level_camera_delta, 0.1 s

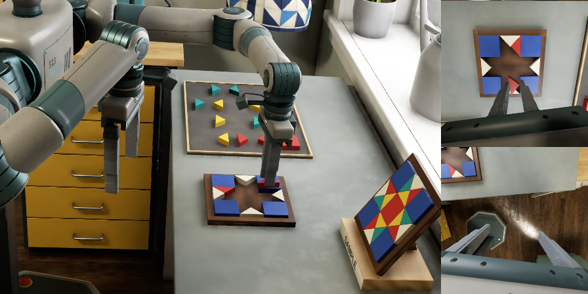R -133 740 1231, 0 100 0, -16 0 -99, 128. L 186 901 1505, -1 100 1, -21 -1 98, 27. Camera 967, 4 48 88, 100 -8 0

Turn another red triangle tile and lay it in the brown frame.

R500500500500500500500 L511509477499513498495
